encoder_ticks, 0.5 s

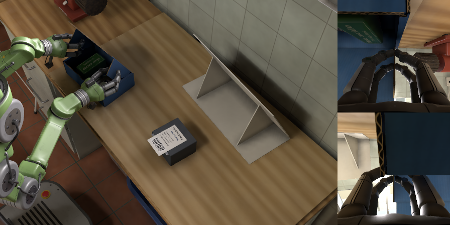R joints -30 -36 35 97 -59 -35 -15, 544 -69 125, 100 3 -9, -3 100 -3, 0, tips 18 -5 146, 18 6 146, -18 7 146, -18 -5 146. L joints -11 -46 58 99 4 -61 -61, 541 152 128, 86 0 -51, 0 100 1, 0, tips 19 7 146, 18 -5 146, -18 -5 146, -18 7 145. Torso joints 747. Base. Camera -13 -926 1298, 40 42 -82, 72 -70 0
1712,1644,2447,3152,1378,1652,1876,0,18,-5,146,18,6,146,-18,7,146,-18,-5,146,1925,1522,2713,3170,2097,1353,1353,0,19,7,146,18,-5,146,-18,-5,146,-18,7,145,747,0,0,2048

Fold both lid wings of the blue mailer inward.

1723,1670,2376,3167,1247,1706,1973,0,18,26,124,18,-35,114,-18,-35,112,-18,34,114,1931,1509,2670,3190,2064,1451,1321,0,19,-24,125,18,37,111,-18,38,110,-18,-34,113,747,0,0,2048
